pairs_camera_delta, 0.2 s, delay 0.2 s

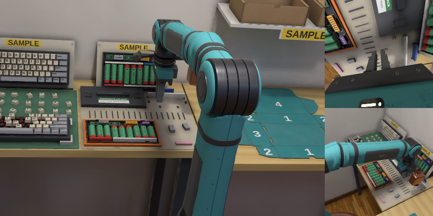R -11 -36 1751, -12 85 51, -15 -52 84, 12. Camera 917, 12 -85 -51

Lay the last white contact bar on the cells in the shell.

position x=+26 y=-38 z=+78 rotation rx=+0.3 ry=+0.3 rz=+0.0
